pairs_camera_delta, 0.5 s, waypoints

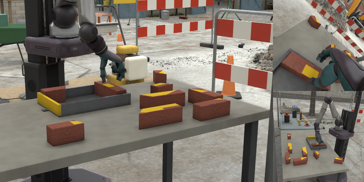R -107 -54 1963, 0 97 25, 84 -13 52, 58, tips 15 10 125, 24 83 126, 6 83 126, -10 40 66, -21 40 59. Base. Camera 1340, 0 -97 -25

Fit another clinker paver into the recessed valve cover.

position x=+197 y=-11 z=-52 rotation rx=+0.0 ry=-1.1 rz=-0.4 grip=+1 thumb thumb_x=+0 thumb_y=-1 thumb_z=+0 index index_x=+0 index_y=+0 index_z=+0 middle middle_x=+0 middle_y=+0 middle_z=+0 ring ring_x=+0 ring_y=+0 ring_z=+0 little little_x=+0 little_y=-1 little_z=+1 | base forward=+0 left=+0 turn_left=+0.0
